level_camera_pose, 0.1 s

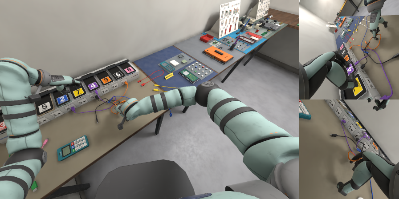R -140 552 274, -1 100 0, -74 -1 68, 44, tips 13 0 100, 12 78 101, 5 36 62. L -357 405 333, -12 98 13, -74 0 -67, 12, tips 14 -22 90, 14 -57 92, 5 -36 62. Base. Head -9 46. Camera 1330, 2 82 58, 100 -2 0
R465638319499600500426499568044t500500500i500500500m500500500 L411601333488598513426500433012t500500500i500500500m500500500 B500500500 E500500

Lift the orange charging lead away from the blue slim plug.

R465637319t500501500i500500501
